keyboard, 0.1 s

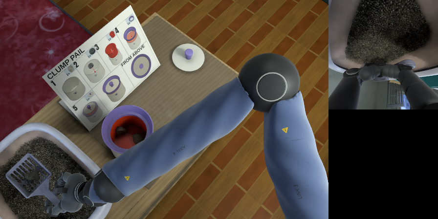R -352 1024 149, -67 73 9, -9 5 -100, 0, tips 0 -3 165, 15 -27 117, -15 32 178. Base. Camera 1173, 0 92 40, 100 0 0

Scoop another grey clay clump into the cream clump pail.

> a11 s15 k1 B 0 -1 0.0
